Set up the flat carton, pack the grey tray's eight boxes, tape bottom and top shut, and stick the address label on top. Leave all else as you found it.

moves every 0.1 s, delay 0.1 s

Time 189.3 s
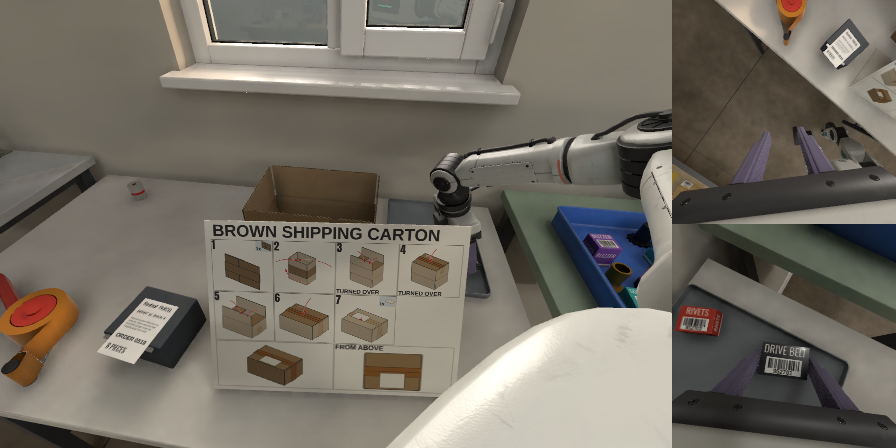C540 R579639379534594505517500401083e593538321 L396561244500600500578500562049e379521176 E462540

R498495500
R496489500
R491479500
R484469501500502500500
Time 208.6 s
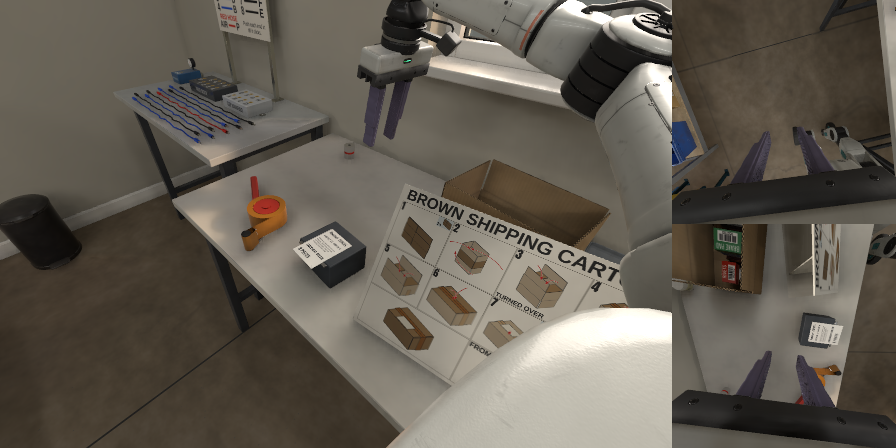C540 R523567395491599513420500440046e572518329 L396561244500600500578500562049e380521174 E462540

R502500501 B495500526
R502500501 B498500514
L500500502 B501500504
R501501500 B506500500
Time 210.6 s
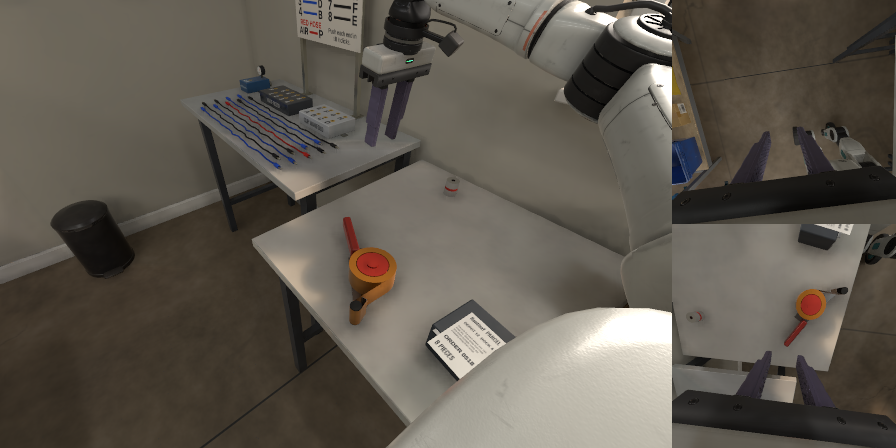C540 R524567395491599513420500440046e572518331 L396561244500600500578500562049e377521180 E462540

B564500501
B560500500
B556500500
B551500501
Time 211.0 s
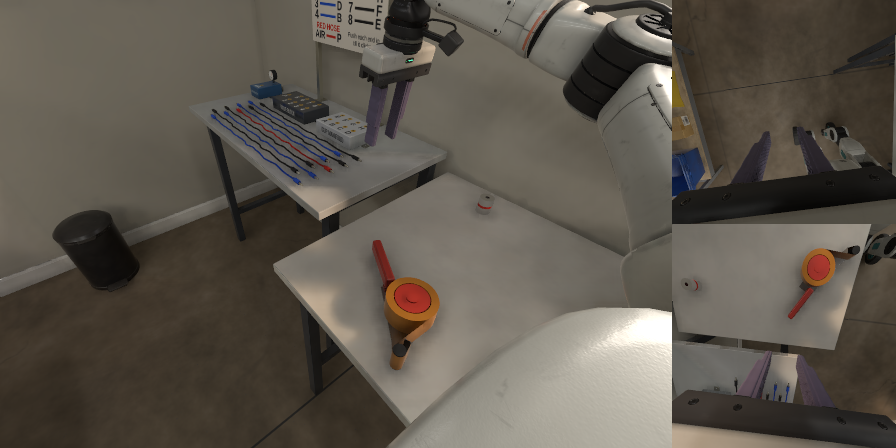C541 R524567395491599513420500440046e572518331 L396561244500600500578500562049e377521179 E462540

B545500501
B539500500
B532500500
B525500500
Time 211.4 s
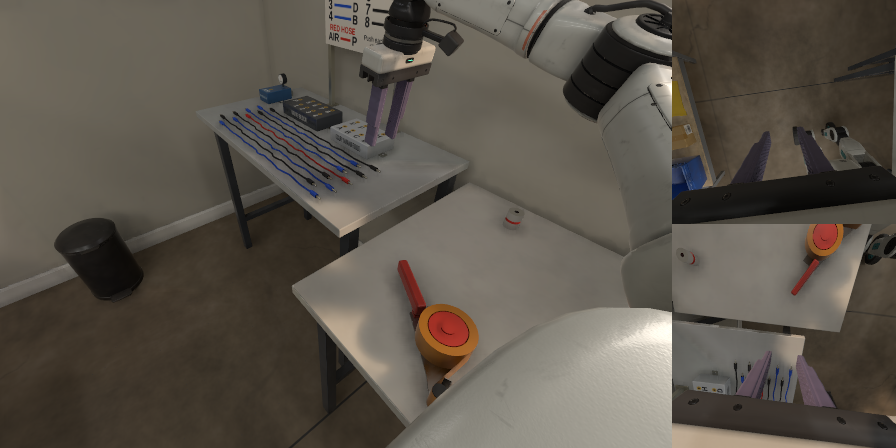C541 R524568395491599513420500440046e574518328 L396561244500600500578500562049e379521176 E462540

B518500500
B510500500
B503500499
B501500495
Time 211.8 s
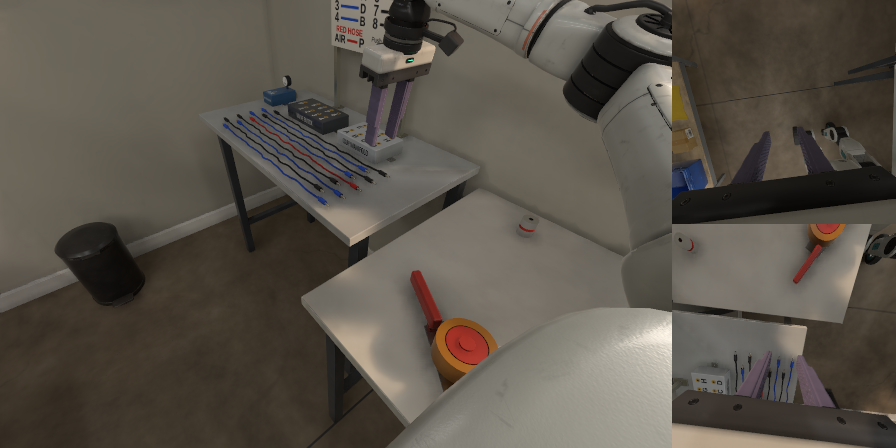C541 R524568395491599513420500440046e574518328 L396561244500600500578500562049e379521176 E462540

B501500489
B503500481
B504500474
R501500500 B505500467
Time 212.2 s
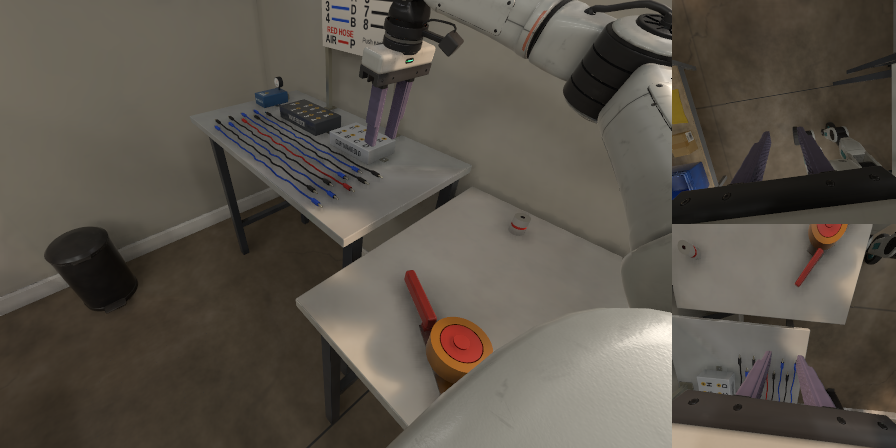C540 R524567395491599513420500440046e575518328 L396561244500600500578500562049e379521178 E462540

B506500461
R501500500 L501500501 B507500455
B507500450
R501501500 B507499444
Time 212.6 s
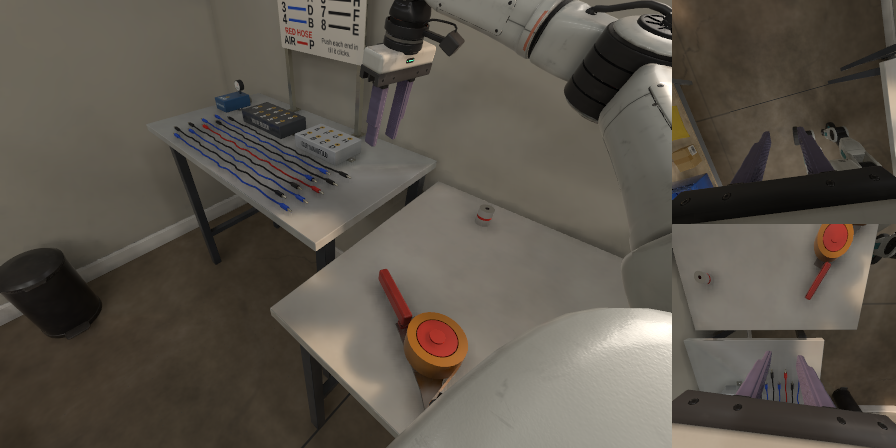C540 R524567395491599513420500440046e574518328 L396561245500600500578500562049e379521177 E462540

B508499439
R501500500 B509500434
B510500430
B510499427
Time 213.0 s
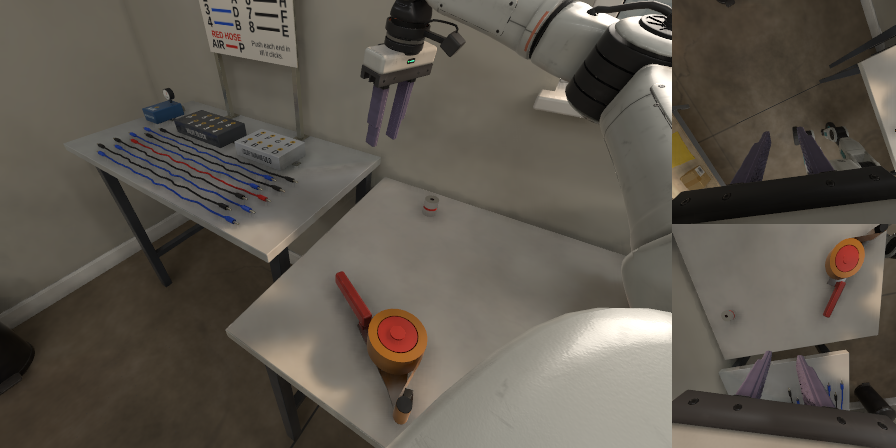C540 R524567395490599513420500440046e575519328 L396561245500600500578500562049e379521177 E462540

R501500500 B511499424
R501500500500501500500 B511499421
R500500500 L500500501 B511499419
R500500500 B511499418
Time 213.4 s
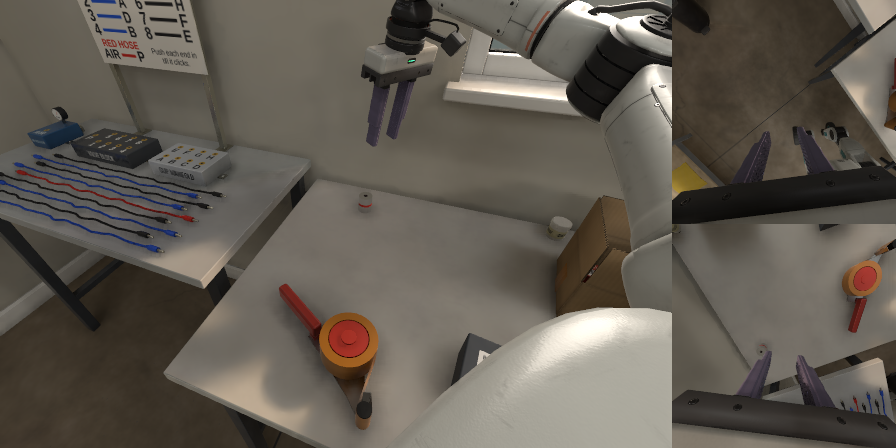C540 R524567395490599513419500441046e578519326 L396561245500600500578500562049e378521182 E462540

B511499417
B512499417
B512500417
B511500418
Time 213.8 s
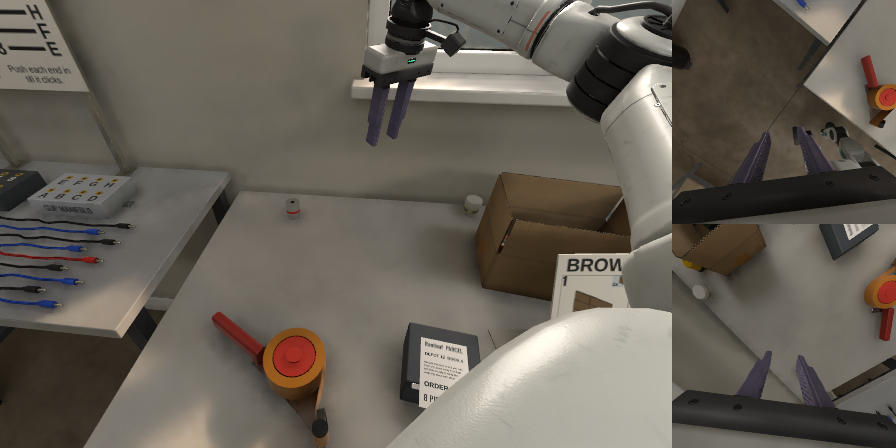C541 R524567395490599513419500441046e575519328 L396561245500600500578500562049e379521177 E462540

B511499420
B511499422
L500500500 B510499425
B510499428
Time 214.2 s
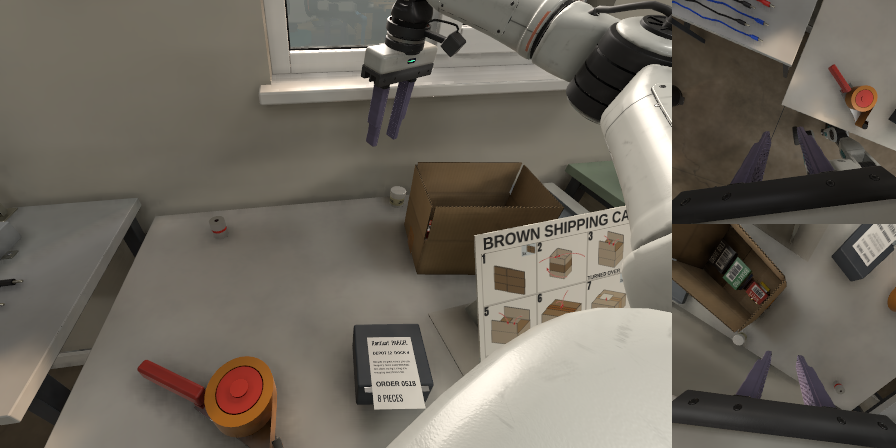C541 R524568395490599513419500441046e578519327 L396561245500600500578500562049e378521181 E462540

B509499432
B509500436
B508500441
B508500446
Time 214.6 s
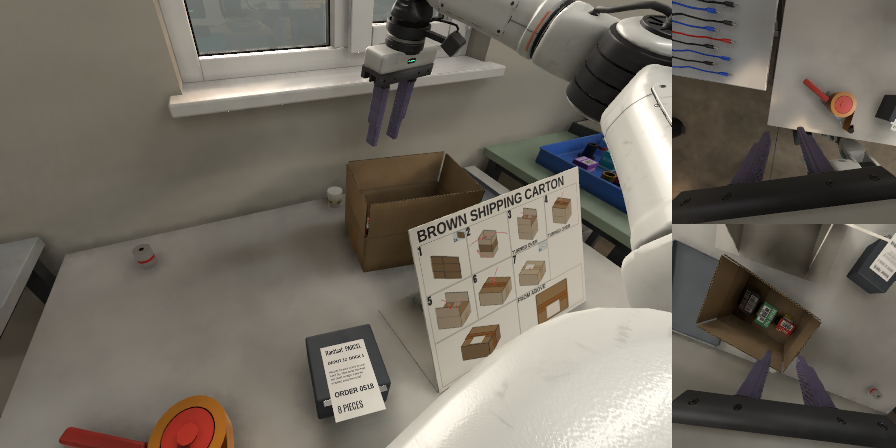C541 R524567395490599513419500441046e575519328 L396561245500600500578500562049e379521177 E462540

R499500500 L500500499 B507499452
R499500500 B506499458
B505500464
B504500470
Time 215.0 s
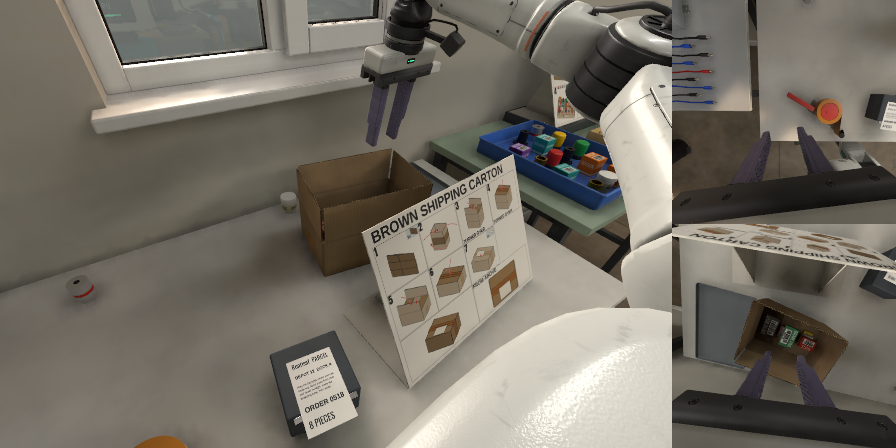C541 R524568395490599513419500441046e574519328 L396561245500600500578500562049e379521177 E462540

L499500499 B503500477
R499500500 B502500484
R498500500500499500500 L500500499 B501500491
hold
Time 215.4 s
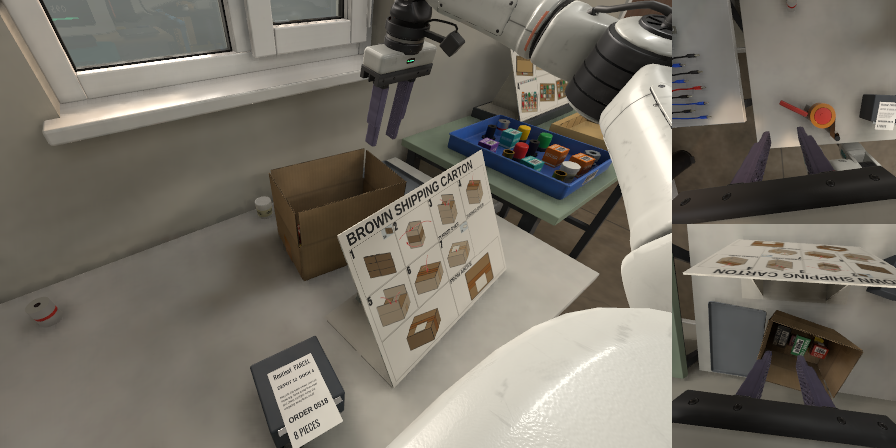C541 R524567395490599513420500440046e574519328 L396561244500600500578500562049e379521177 E462540

hold
hold
hold
hold
E514501
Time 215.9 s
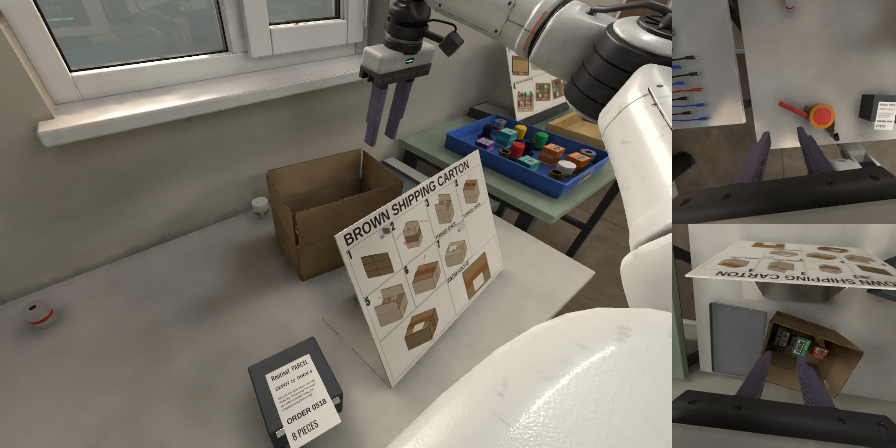C540 R524567395490599513420500440046e574519328 L396561244500600500578500562049e379521177 E462540

E541503
E575505
E602507
E612508
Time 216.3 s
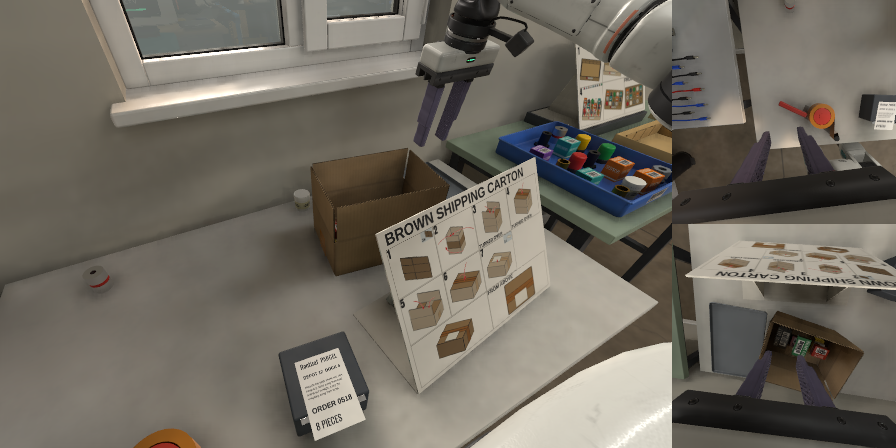C542 R567567384494599515407500463046e599518306 L405560271500600500592500540049e371521210 E477541

E604508
E577506
hold
hold
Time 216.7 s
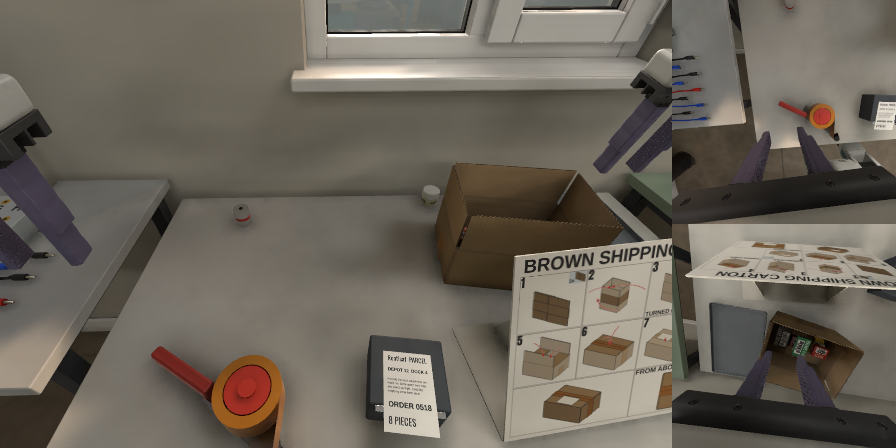C543 R621566348500599516400500500046e622517264 L429559303500600500600500503049e375520258 E499543

hold
hold
hold
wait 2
R506506504500502500500
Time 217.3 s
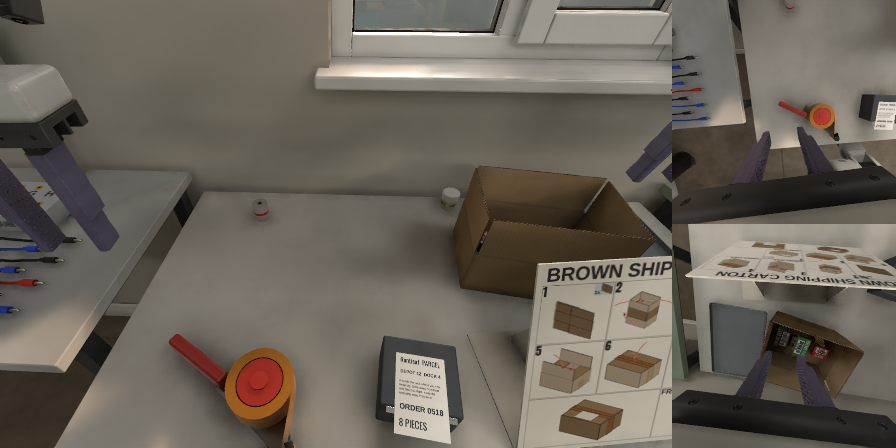C543 R624566346500599516400500502046e623517262 L430559304500600500600500501049e376520261 E500543

R513513509500504500500
R522521516501507500500
R529528520501510500500
R528533519501510500500
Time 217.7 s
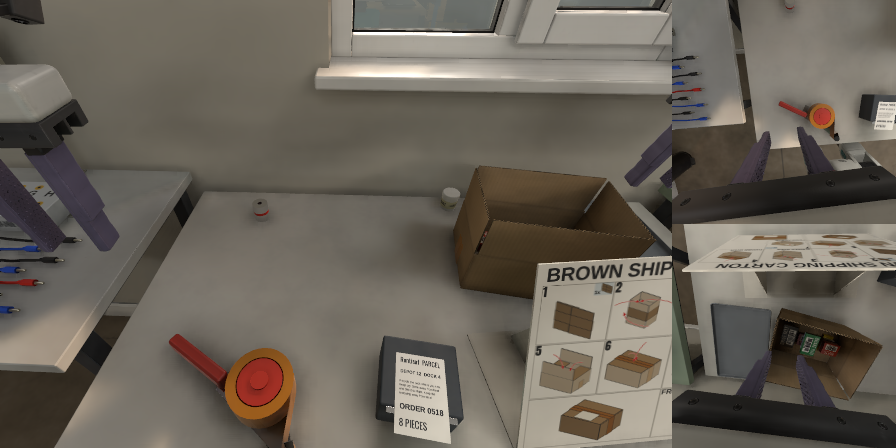C543 R633575352501599517401499512046e619520268 L431559304500600500600500501049e376520261 E500543

R521536516501507499500
R512540509501504499500
R505545504
R503549501e503518499
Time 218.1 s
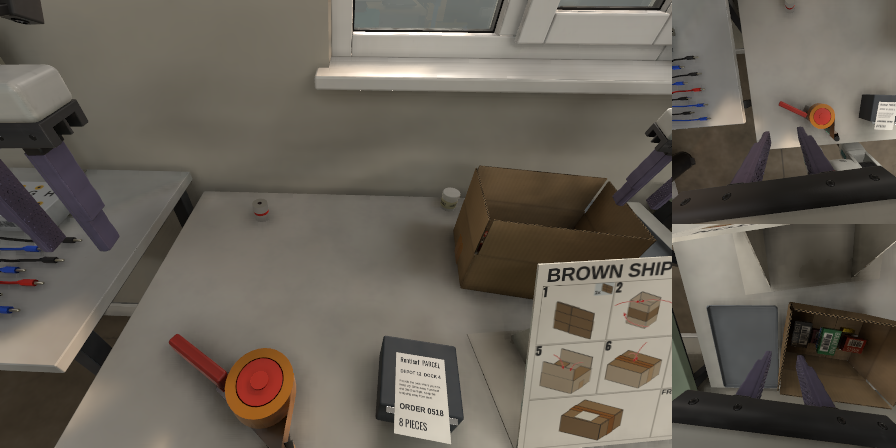C543 R639593356503599517402500519046e616528272 L431559304500600500600500501049e376520261 E500543

R501550501
R500546500
R499539500
R500526500
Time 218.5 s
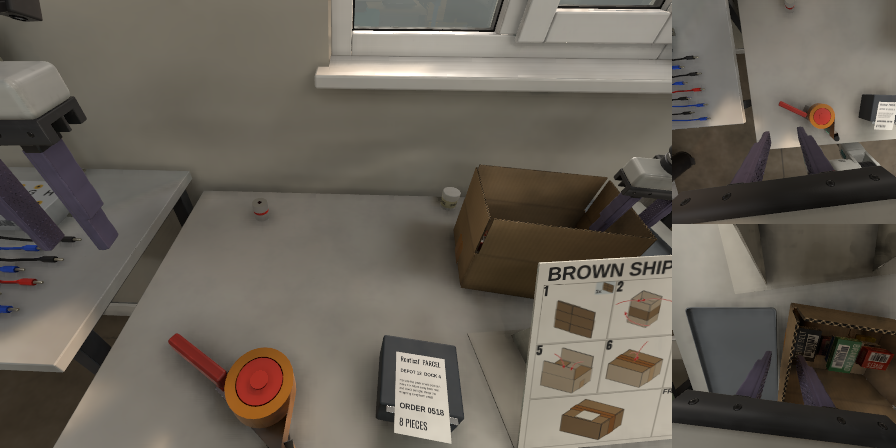C543 R639614356503599517402500519046e616536273 L430559304500600500600500501049e376519261 E500543

R500515501
R500506500
hold
R500500500
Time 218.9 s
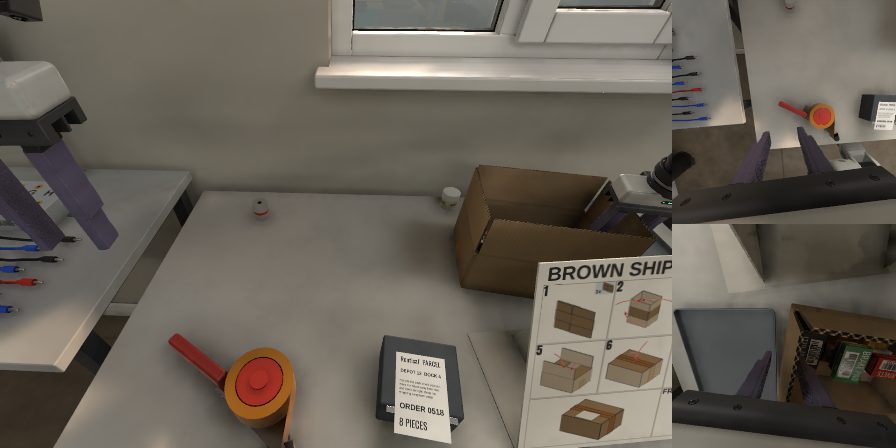C543 R639616356503598517402500519046e616538273 L430559304500600500600500501049e376519261 E500543

R500500500500500500460
R500500500500500500460
R500500500500500500460
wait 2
R500500500500500500473
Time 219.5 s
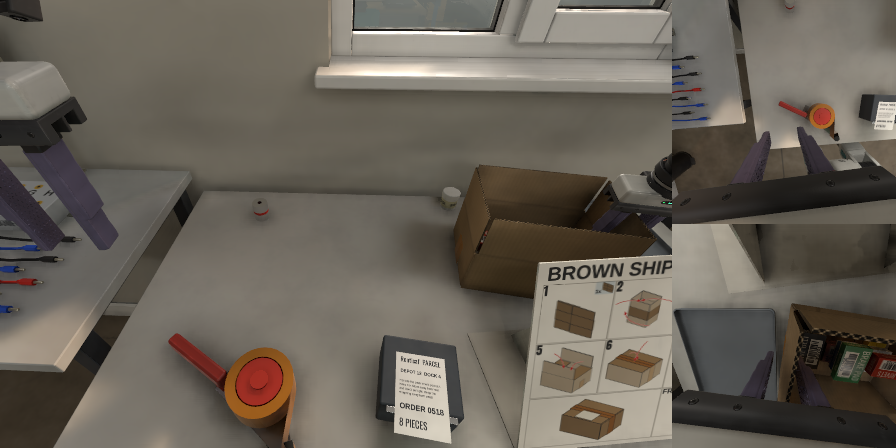C543 R639616356503598517402500519006e616538273 L430559304500600500600500501049e376519261 E500543

hold
hold
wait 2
R497500500
R492500499
